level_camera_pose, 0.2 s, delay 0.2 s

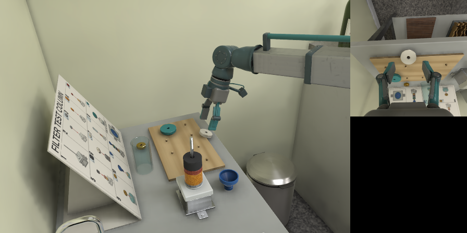R 70 542 860, -29 95 -10, 28 -2 -96, 66. Camera 600, -4 51 86, 100 8 0
R517635465471595490528498404066

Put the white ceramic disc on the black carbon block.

R517641465465593489528500404066
